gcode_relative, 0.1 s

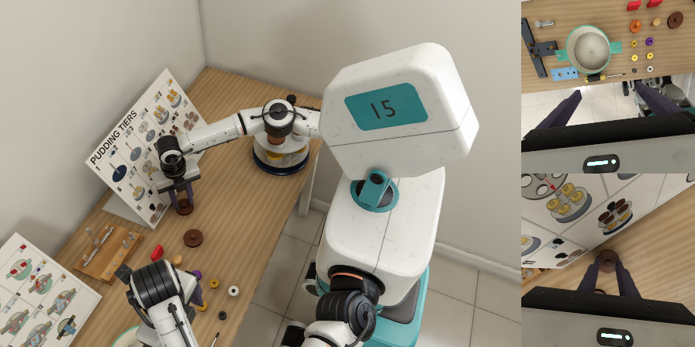R 595 -14 31, 0 0 -100, -65 -76 0, 36. L 346 379 261, 0 0 -100, 0 -100 0, 128. Base. Camera 110 541 1123, 22 -55 -80, -92 -38 1

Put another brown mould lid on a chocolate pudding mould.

T1 G91 G1 X0.1 Y-0.1 Z-2.2
